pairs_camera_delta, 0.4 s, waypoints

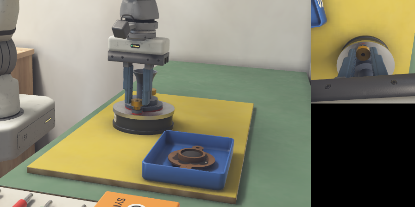R -36 -12 935, -4 96 26, -96 -11 24, 25. Camera 325, 4 -96 -27

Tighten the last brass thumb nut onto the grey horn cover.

position x=+0 y=+0 z=+1 rotation rx=-1.7 ry=+38.9 rz=+10.2 grip=-25
